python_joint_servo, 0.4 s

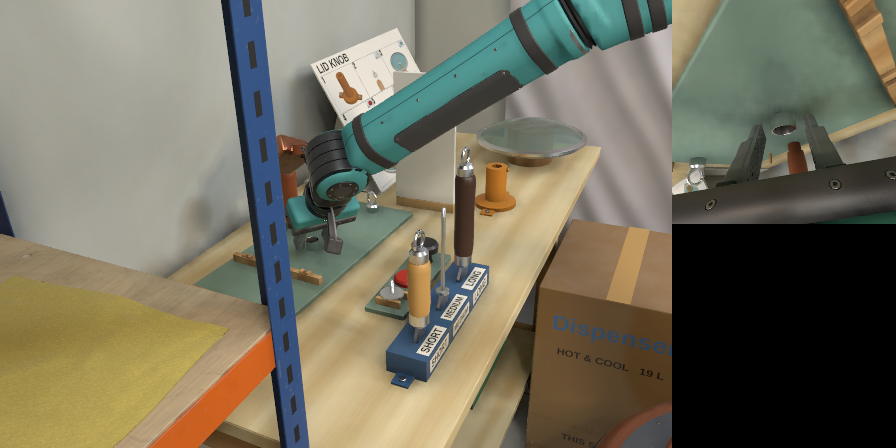R joints -27 10 114 -45 39 80, 746 240 30, 56 -22 -80, 36 93 0, 42. Camera -19 897 545, 66 -61 -44, -70 -71 -6
arm.servo_j([-0.474, 0.171, 1.987, -0.788, 0.681, 1.394])
arm.gripper.move(0.042)

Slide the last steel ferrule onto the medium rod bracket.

arm.servo_j([-0.472, 0.175, 1.987, -0.776, 0.680, 1.384])
arm.gripper.move(0.002)
